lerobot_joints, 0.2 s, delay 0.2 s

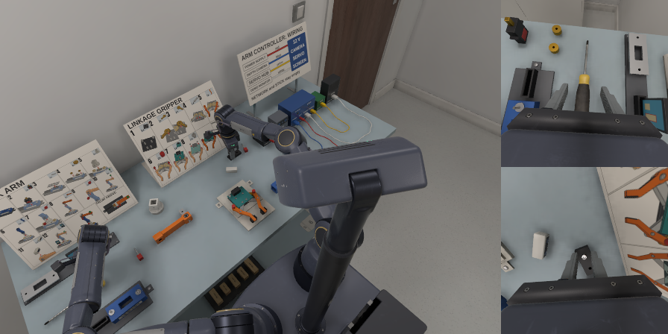R joints 15 70 40 36 123 -84 -62, 676 -261 22, 0 1 -100, 95 -31 -1, 25. L joints 52 62 71 83 70 -100 114, 528 472 57, 0 57 -82, 100 0 0, 62. Torso joints 498. Base. Camera -112 228 1007, 52 -39 -76, -66 -75 -6
{"right_j1.pos": 14.8, "right_j2.pos": 70.4, "right_j3.pos": 39.7, "right_j4.pos": 35.8, "right_j5.pos": 122.9, "right_j6.pos": -84.4, "right_j7.pos": -61.9, "right_grip.pos": 22, "left_j1.pos": 52.1, "left_j2.pos": 62.0, "left_j3.pos": 71.3, "left_j4.pos": 82.8, "left_j5.pos": 70.5, "left_j6.pos": -100.0, "left_j7.pos": 113.7, "left_grip.pos": 57, "t1.pos": 497.7, "forward.pos": 0.0, "left.pos": 0.0, "turn_left.pos": 0.0}

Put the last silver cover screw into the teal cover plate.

{"right_j1.pos": 14.7, "right_j2.pos": 70.4, "right_j3.pos": 39.7, "right_j4.pos": 35.7, "right_j5.pos": 122.9, "right_j6.pos": -84.5, "right_j7.pos": -61.9, "right_grip.pos": 0, "left_j1.pos": 52.1, "left_j2.pos": 62.0, "left_j3.pos": 71.3, "left_j4.pos": 82.8, "left_j5.pos": 70.5, "left_j6.pos": -100.0, "left_j7.pos": 113.7, "left_grip.pos": 57, "t1.pos": 497.7, "forward.pos": 0.0, "left.pos": 0.0, "turn_left.pos": 0.0}
